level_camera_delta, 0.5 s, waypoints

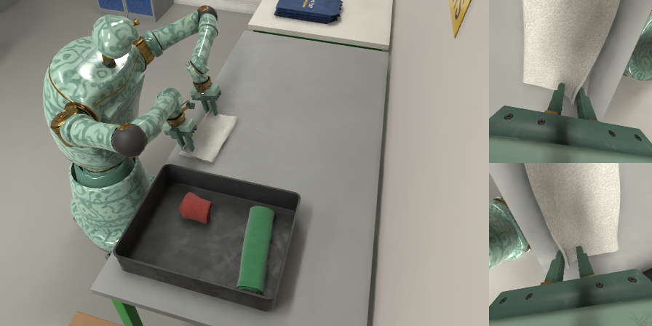R -202 1038 1073, 23 97 -8, 91 -24 -33, 23. L -124 1039 1282, 22 97 -8, -92 23 32, 23. Base. Camera 1063, 1 72 69, 100 -1 0

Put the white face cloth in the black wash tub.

R490447498511519523530 L500433535508500523525 B500500500
